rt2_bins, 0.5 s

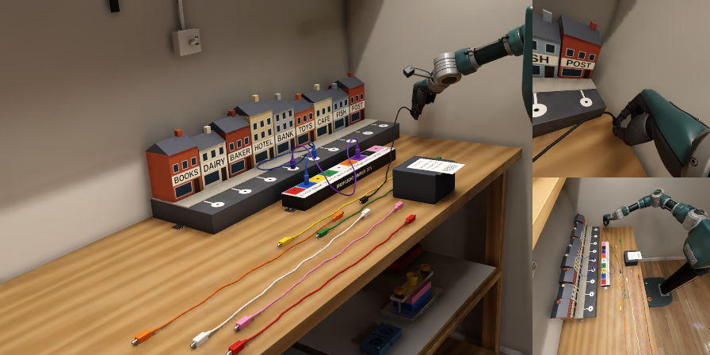R 636 -547 95, 31 -6 -95, 63 -73 26, 1, tips 16 35 124, 16 57 126, 7 45 62, -10 43 56, -22 42 51. Base. Camera -220 1153 550, 62 -71 -32, -77 -64 -8

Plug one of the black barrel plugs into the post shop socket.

0 161 134 133 179 93 85 255 128 128 128 128 129 128 128 128 128 128 128 128 128 128 128 128 128 128
